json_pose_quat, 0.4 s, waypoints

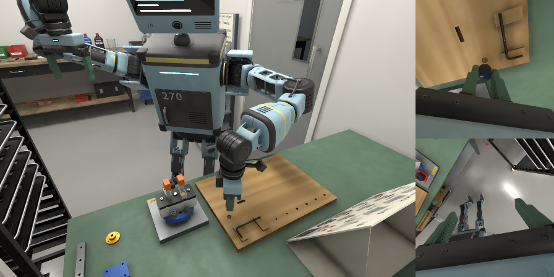R 410 -257 410, 0 0 -100, 0 -100 0, 110. L 544 272 83, 0 0 -100, 99 15 0, 24. Base. Camera 1008 296 603, -83 -16 -53, -19 98 0
{"right": {"position": [0.410, -0.257, 0.410], "rotation": [0.001, -1.000, 0.000, -0.001], "gripper": 0.110}, "left": {"position": [0.544, 0.272, 0.083], "rotation": [0.002, 0.652, 0.758, 0.000], "gripper": 0.024}, "base": [0.000, 0.000, 0.000]}

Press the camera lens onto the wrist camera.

{"left": {"position": [0.527, 0.179, 0.171], "rotation": [0.001, 0.449, 0.893, -0.002], "gripper": 0.000}}
